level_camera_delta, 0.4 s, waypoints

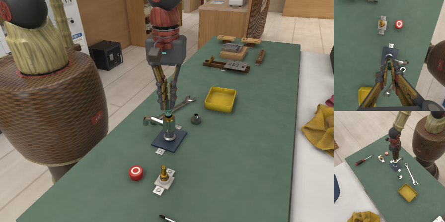R -9 337 526, 0 100 0, -97 0 25, 9. Camera 1302, -2 58 82, 100 4 0

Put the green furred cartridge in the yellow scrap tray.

R546477547500500500491
